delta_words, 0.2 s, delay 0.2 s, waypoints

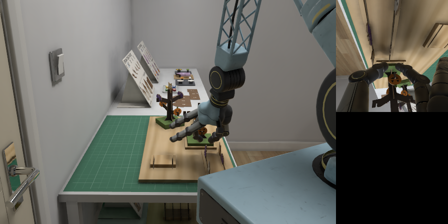R 139 453 1039, -14 90 42, -99 -13 -5, 17, tips 0 -22 176, 30 122 160, 0 19 178, -30 125 157. Camera 538, 0 32 95, 100 0 0

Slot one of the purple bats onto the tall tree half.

R down 1 away 1 tipaway 0 open 1t500500500i500504496m500501500r500499500
